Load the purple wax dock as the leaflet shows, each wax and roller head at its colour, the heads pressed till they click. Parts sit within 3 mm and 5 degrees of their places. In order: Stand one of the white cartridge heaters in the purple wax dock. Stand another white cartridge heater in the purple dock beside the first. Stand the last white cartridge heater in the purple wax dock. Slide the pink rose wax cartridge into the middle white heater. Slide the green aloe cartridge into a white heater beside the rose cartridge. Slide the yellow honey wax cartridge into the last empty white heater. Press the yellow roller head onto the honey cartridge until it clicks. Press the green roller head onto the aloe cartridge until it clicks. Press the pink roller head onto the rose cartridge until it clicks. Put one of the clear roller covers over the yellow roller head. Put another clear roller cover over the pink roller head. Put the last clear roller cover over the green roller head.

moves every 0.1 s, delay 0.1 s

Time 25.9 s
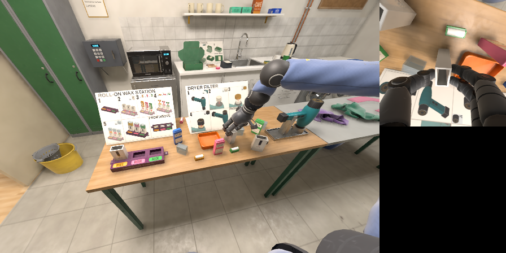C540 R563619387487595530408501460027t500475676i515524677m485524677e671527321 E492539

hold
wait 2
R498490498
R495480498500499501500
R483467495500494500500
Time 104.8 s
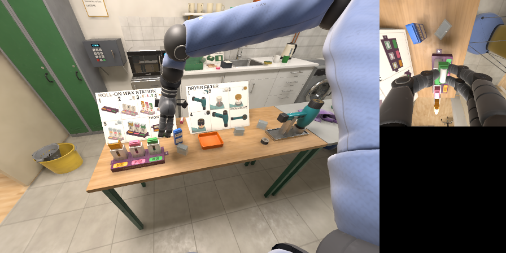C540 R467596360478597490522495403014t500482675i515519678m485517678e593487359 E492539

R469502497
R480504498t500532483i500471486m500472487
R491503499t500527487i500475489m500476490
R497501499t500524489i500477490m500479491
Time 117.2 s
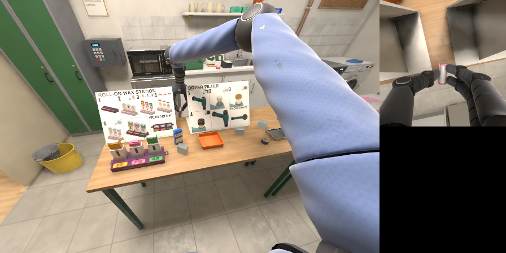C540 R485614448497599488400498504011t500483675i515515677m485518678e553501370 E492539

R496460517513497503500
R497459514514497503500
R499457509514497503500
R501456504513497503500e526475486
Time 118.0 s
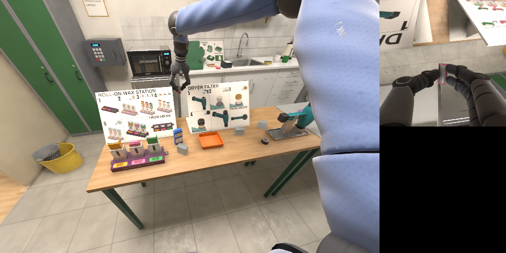C540 R486579454489597524401491492011t500483675i515515677m485518678e574479358 E492539

R502461481507492499500e517476481
R500463476506490497500
R495468470504487494500
R491475465502485492500
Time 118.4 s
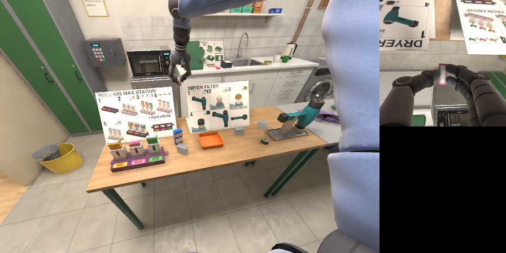C540 R486564445489594531403497477011t500483675i515515677m485518678e580468349 E492539

R486484463500483490500
R483491461499482489500e480481486
R480499460497482489500e475483488
R478504459496482489500
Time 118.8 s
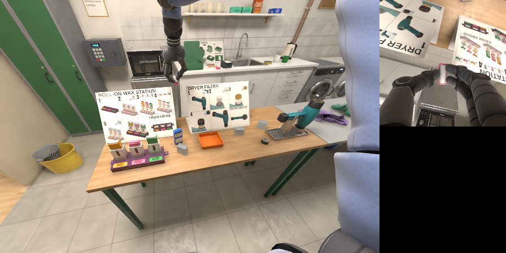C540 R480560429495596529413510453011t500483675i515515677m485518678e574459342 E492539

R476508459496481489500
R473512458496480489500
R471516454495479489500e462492493
R468518450494478488500
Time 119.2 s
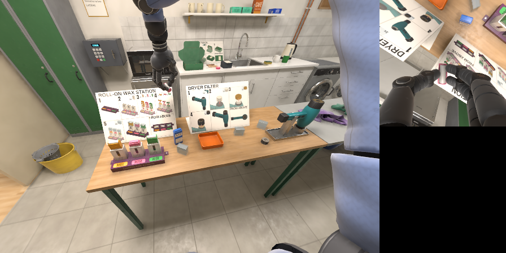C540 R469566411503597523432519429011t500483675i515515677m485518678e560454339 E492539

R467521448493476488500
R466523447493475488500
R468524448493476489500e455499493
R468524447492476490500e453500491
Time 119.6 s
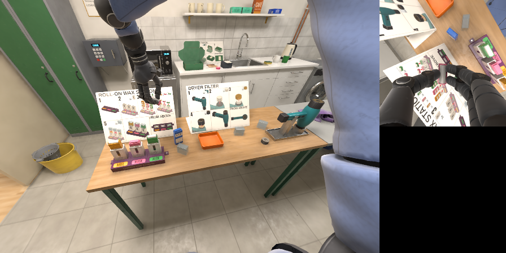C540 R456575390513598517465521409011t500483675i515515677m485518678e542452335 E492539

R469525448492476490500e453503491
R469525449492477491500e453505492
R471525451491479492500e455507492
R474523457492481493500
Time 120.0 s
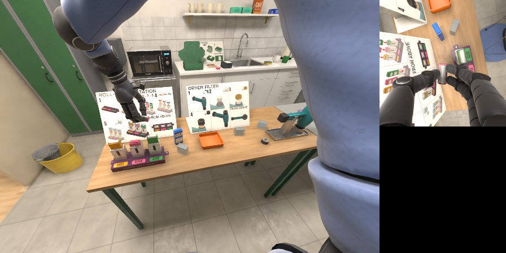C540 R444586368521597512500512401011t500483675i515515677m485518678e523453330 E492539

R479521465493484494500t500532482i500474488m500467483
R483519472494488496500
R489518481496492498500
R494515489498495499500
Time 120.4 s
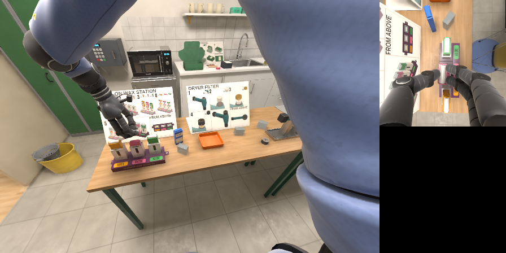C540 R437595357526596509519504402011t500483675i515515677m485518678e511456328 E492539

R498508495
R500502498
hold
hold
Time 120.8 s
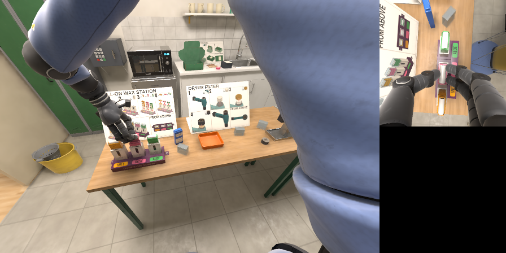C540 R437597355526596508521503402011t500483675i515515677m485518678e510457329 E492539

R499501498500499498500
R498504498499498497500
R498505498
R499505499
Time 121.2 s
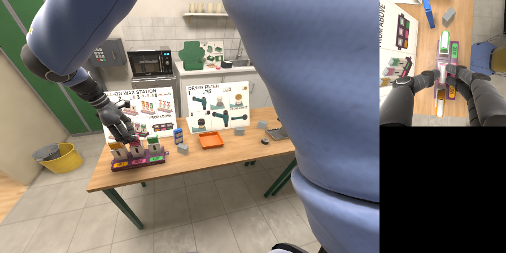C540 R437599355529595508523501403011t500483675i515515677m485518678e507458328 E492539

R500506499
R500506499
R500508499
R500510499
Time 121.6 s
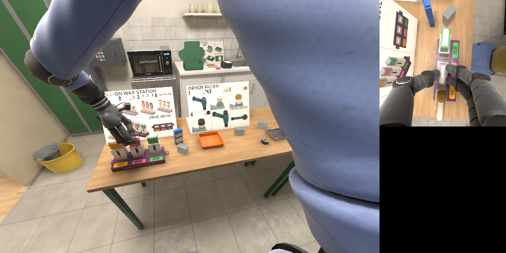C540 R436602355529595508523501403011t500483675i515515677m485518678e506460330 E492539

R500511499t500534481i500473487m500470486
R500515499
R500514499500500500500
hold
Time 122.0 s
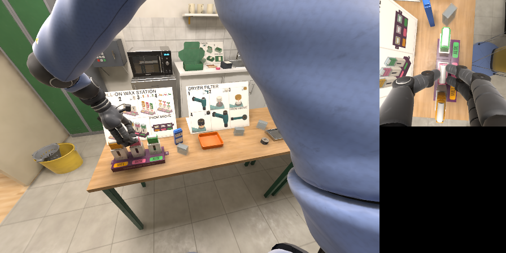C540 R436603356529595509522502403011t500484674i515515676m485518678e505461331 E492539

hold
R500506499e498502500
R500500498t500526487i500479491m500477490
R500499498t500509496i500493497m500492497
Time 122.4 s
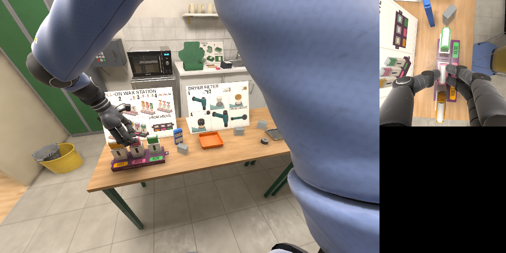C540 R436602356529595508523502403011t500484674i515515677m485519678e505460329 E492539

Rt500499500i500501500m500501500
Rt500498500i500502500m500502500
Rt500497500i500502500m500502500
Rt500496500i500503500m500503500
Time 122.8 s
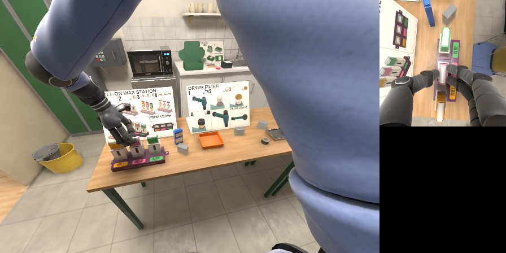C540 R436602355529595508523502403016t500481675i515518677m485521678e506460329 E492539

Rt500490501i500509500m500508500
Rt500488502i500509501m500507500
Rt500493502
Rt500498501
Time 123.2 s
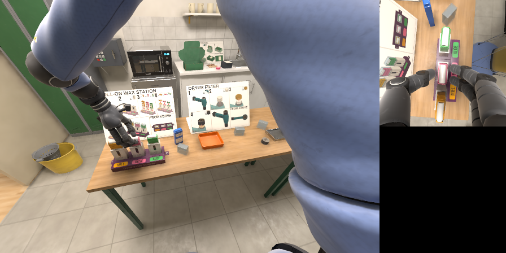C540 R436602355529595508523502403035t500470676i515527678m485528678e506460329 E492539

Ri500502500
hold
Ri500501500
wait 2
R499492499
R500485499500501500500
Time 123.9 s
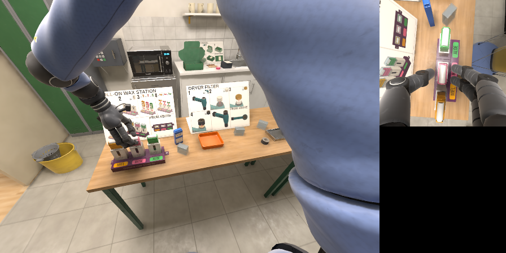C540 R436601355529595508523502403036t500470677i515528678m485529678e506459329 E492539

R512478500500503503500
R527477501499506506500t500496500i500504500m500503500e547485509
R539483503498509509500e563485513
R543491504498510510500t500497500e571493519
